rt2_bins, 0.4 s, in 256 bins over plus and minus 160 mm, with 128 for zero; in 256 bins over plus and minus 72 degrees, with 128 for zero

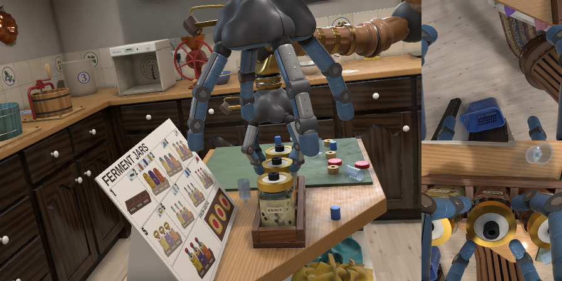R 566 -199 145, 0 0 -100, -93 -36 0, 88, tips 0 -54 179, 54 -2 178, 2 54 179, -54 2 179. L 712 192 345, 0 0 -100, 0 -100 0, 195, tips 0 110 179, 110 0 179, 0 -110 179, -110 0 179. Base. Camera 912 736 491, -19 -94 -26, -96 24 -14

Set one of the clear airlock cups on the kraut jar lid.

0 128 128 137 128 128 128 137 128 128 128 128 129 128 127 128 128 128 127 128 128 128 128 128 128 128 0 128 128 128 128 128 128 128 128 128 128 128 128 128 128 128
